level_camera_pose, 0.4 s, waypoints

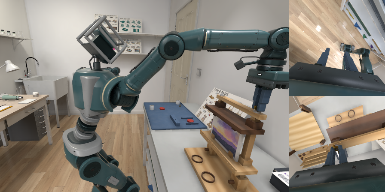R 385 153 449, 0 100 0, 1 0 100, 12. L -240 348 1246, -1 100 -1, 64 0 -77, 46. Base. Camera 514, 1 28 96, 100 -3 0
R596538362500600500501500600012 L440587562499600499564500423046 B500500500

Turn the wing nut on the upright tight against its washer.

R596538362500600500484500599044
